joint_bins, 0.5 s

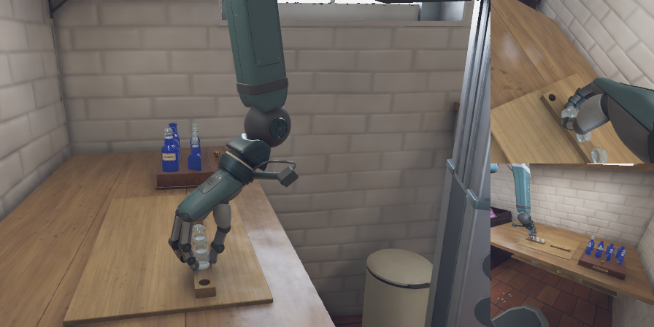R joints -43 89 100 -49 0, 375 312 839, 4 3 -100, 73 68 5, 16, tips 15 31 124, 24 63 125, 6 62 125. Torso joints 947. Camera 145 840 1159, 28 -92 -28, -96 -29 0

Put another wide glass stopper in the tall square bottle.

137 101 158 125 128 3 128 128 128 128 128 128 128 128 128 128
